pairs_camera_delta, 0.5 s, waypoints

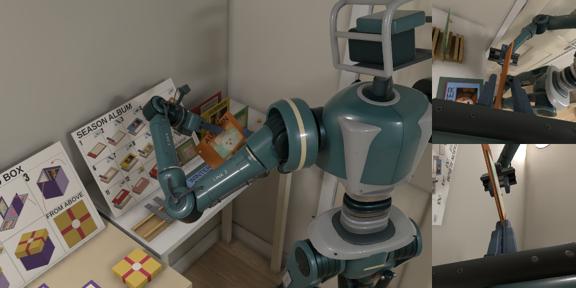R 94 -39 1601, -68 -49 -54, 50 22 -84, 1. L -5 -47 1540, 80 25 55, 50 22 -84, 28. Base. Camera 1155, 0 -79 -62

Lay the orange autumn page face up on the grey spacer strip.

R: position x=-1 y=+2 z=+2 rotation rx=-1.8 ry=+0.8 rz=-0.6 grip=-1 | L: position x=-21 y=-3 z=-13 rotation rx=+0.0 ry=-0.2 rz=+0.2 | base forward=+0 left=+0 turn_left=+0.0
